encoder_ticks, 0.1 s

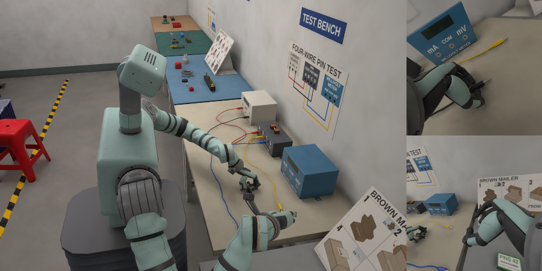R joints 12 42 22 133 99 -92 85, 419 -250 1055, 12 78 -61, 99 -15 0, 17, tips 14 19 90, 14 60 91, 6 37 62. L joints 40 45 -51 111 48 -74 95, 478 104 819, -4 -31 -95, -100 1 4, 9, tips 14 -24 91, 15 -54 91, 5 -37 62. Torso joints 250. Base. Camera 97 -833 1709, 16 84 -52, 98 -20 -1
2181,2531,2293,3567,3178,997,3017,17,14,19,90,14,60,91,6,37,62,2504,2560,1464,3313,2599,1202,3124,9,14,-24,91,15,-54,91,5,-37,62,250,0,0,2048

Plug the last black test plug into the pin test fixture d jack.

2181,2531,2293,3566,3178,998,3017,17,14,19,90,14,60,91,6,37,61,2498,2555,1465,3309,2585,1208,3127,5,14,-26,91,15,-49,91,5,-37,61,250,0,0,2048
